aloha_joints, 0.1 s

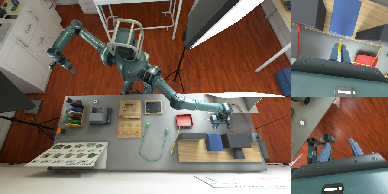R joints 4 123 13 106 127 -96 21, 340 -396 237, 0 0 -100, 0 -100 0, 60. L joints 132 49 77 66 78 81 94, 131 793 140, 28 20 -94, 55 -84 -1, 11. Torso joints 255. Base. Camera 524 491 1143, -30 -24 -92, -53 85 -4
[2.305, 0.855, 1.347, 1.146, 1.353, 1.406, 1.645, 0.10, 0.074, 2.148, 0.229, 1.855, 2.210, -1.672, 0.364, 0.54, 0.255, 0.000, 0.000, 0.000]

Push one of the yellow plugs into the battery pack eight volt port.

[2.261, 0.845, 1.420, 1.206, 1.369, 1.350, 1.610, 0.00, 0.074, 2.148, 0.229, 1.855, 2.210, -1.672, 0.364, 0.54, 0.255, 0.000, 0.000, 0.000]
